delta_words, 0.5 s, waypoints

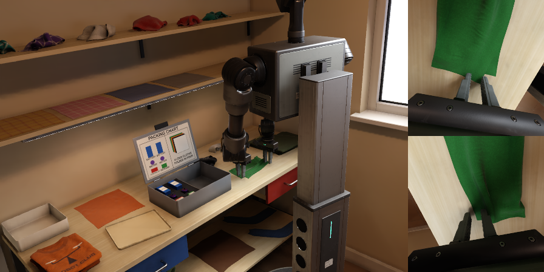R 293 947 1979, 0 100 0, -70 0 71, 22. L 130 946 1835, 0 100 0, 70 0 -71, 22. Base. Camera 1746, -3 36 93, 100 7 0

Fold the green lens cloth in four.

R left 9 down 5 away 7 ccw 4 L right 2 down 5 away 2 cw 2 B500500500
